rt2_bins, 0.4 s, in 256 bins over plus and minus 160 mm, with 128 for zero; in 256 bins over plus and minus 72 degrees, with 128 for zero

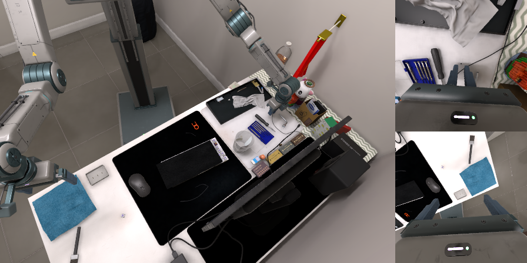R 725 -239 1084, 0 0 -100, 0 -100 0, 110. L 469 681 790, 0 0 -100, -32 95 0, 14. Camera 952 102 1720, -43 16 -89, 23 97 6

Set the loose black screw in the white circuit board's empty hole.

0 128 128 128 128 128 128 0 128 128 116 128 128 128 222
